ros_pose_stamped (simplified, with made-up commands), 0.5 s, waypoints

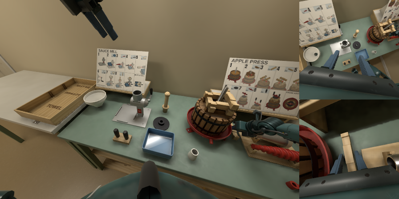R 472 -520 30, 51 -4 -86, -25 -96 -10, 34. L 502 136 522, 35 -35 -87, -71 -70 0, 60. Base. Head 0 40. Camera 115 0 564, 77 0 -64, 0 -100 0
right_pose: {position: {x: 0.4718, y: -0.5201, z: 0.0303}, orientation: {x: -0.955, y: 0.137, z: -0.262, w: 0.016}}
right_gripper: {position: 0.0343}
left_pose: {position: {x: 0.5023, y: 0.1361, z: 0.5222}, orientation: {x: 0.891, y: -0.373, z: 0.238, w: 0.097}}
left_gripper: {position: 0.0603}
base: {forward: 0.0000, left: 0.0000, turn_left: 0.000}
head: {pan: -0.001, tilt: 0.690}

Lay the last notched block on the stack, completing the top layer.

right_pose: {position: {x: 0.4716, y: -0.5199, z: 0.0298}, orientation: {x: -0.955, y: 0.137, z: -0.262, w: 0.016}}
right_gripper: {position: 0.0003}
left_pose: {position: {x: 0.5023, y: 0.1362, z: 0.5223}, orientation: {x: 0.891, y: -0.373, z: 0.238, w: 0.097}}
head: {pan: -0.004, tilt: 0.690}
